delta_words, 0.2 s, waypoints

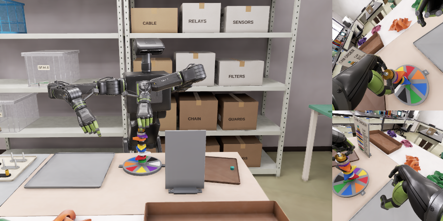R -324 441 1205, 34 93 15, 42 0 -91, 40, tips 15 9 115, 15 85 116, 6 44 74, -10 40 66, -21 39 60. L -123 447 1257, 0 100 0, -3 0 100, 18, tips 17 -24 107, 17 -69 108, 6 -44 74, -10 -40 66, -22 -40 59. Base. Camera 642, 0 26 96, 100 0 0

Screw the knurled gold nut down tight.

R left 1 close 1t500500500i500499501m500500500r500500500l500500500 L right 0 ccw 7 close 4t500497499i500503498m500500499r500500500l500500500 B500500500
